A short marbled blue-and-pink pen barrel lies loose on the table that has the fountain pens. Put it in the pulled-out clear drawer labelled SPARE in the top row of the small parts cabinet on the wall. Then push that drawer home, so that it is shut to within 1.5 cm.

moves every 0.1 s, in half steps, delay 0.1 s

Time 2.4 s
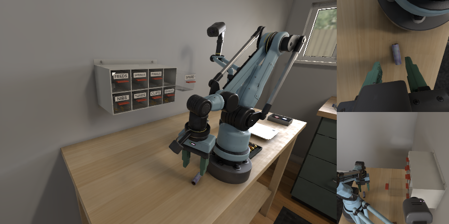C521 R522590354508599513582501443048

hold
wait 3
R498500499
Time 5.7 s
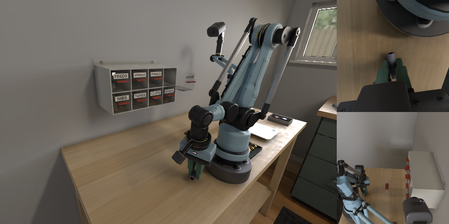C521 R523596355506599516585503447015

R465444520500484516500
R458438525501482517500
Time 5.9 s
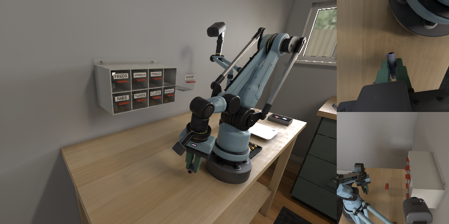C521 R521591356502599516586506450015

R447426534503478521500
R441418542505474522500
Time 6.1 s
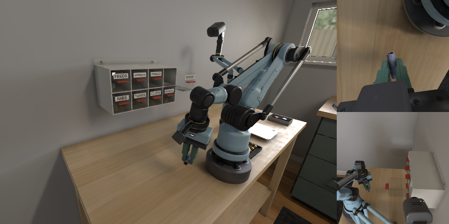C521 R517585358495599515589511455015

R441416544507474519500
R444414547509474518500
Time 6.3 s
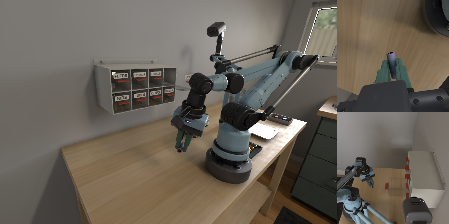C521 R509575363484598515592520466015

R447414550511474518500
R455414553513472516500
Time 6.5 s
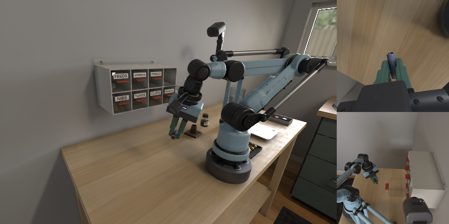C521 R503565368477596516593527475015

R462410557515472516500
R473408559518472513500
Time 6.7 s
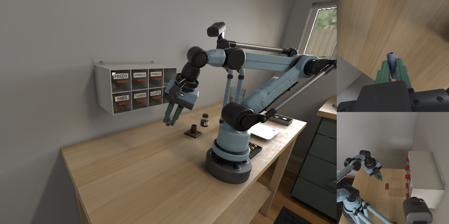C521 R500558372471594517593532483015

R485408561518470510500
R496410563519470506500
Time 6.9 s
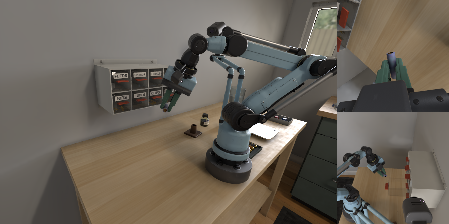C521 R496549379464592519593537495015

R504412564520470501500
R512416563521470494500
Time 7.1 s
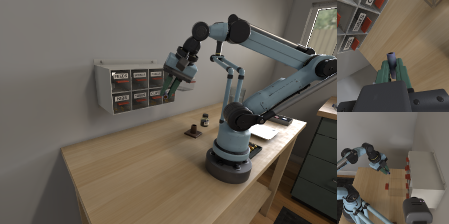C521 R495536387459589521591540511015

R519420564519472490500
R526430562517472486500
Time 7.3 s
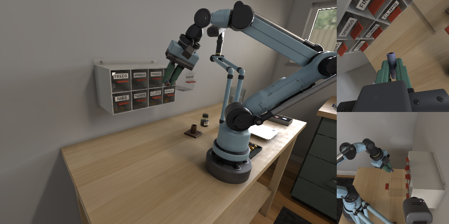C521 R497527394458588522590537524015

R529444559514472480500
R534458555512472476500
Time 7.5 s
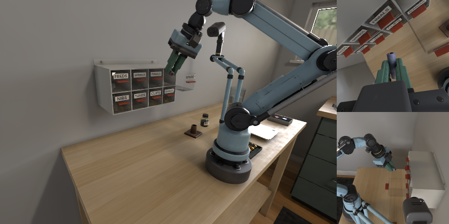C521 R499519400460589523588530536015

R537470555511474475500
R538484554506474474500
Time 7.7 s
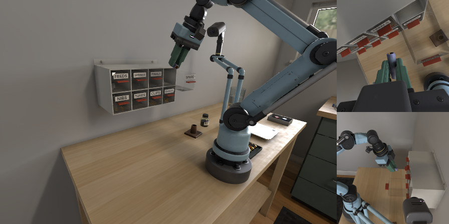C521 R503514406465591523586521546015

R540494552505476473500
R536500544504480477500
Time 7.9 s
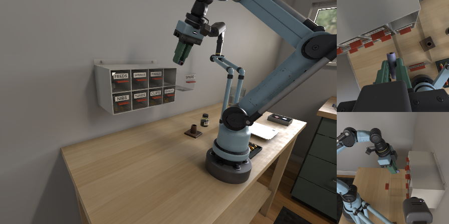C521 R507512412472593522583512555015

R527502533503484481500
R517504520502490488500
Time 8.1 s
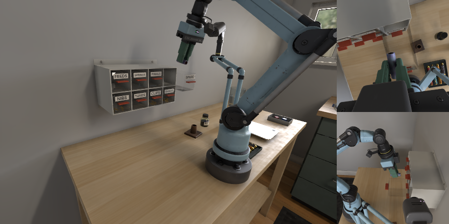C521 R511512417478595522579504561015

R506502508
hold
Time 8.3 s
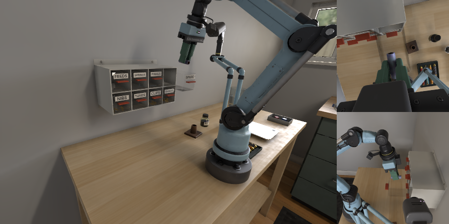C521 R513512419482596521576500564015

hold
R499504502
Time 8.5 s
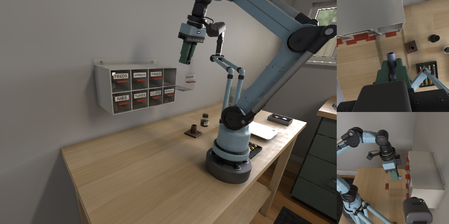C521 R513512420482596521576500565015

R492522509
R483544517
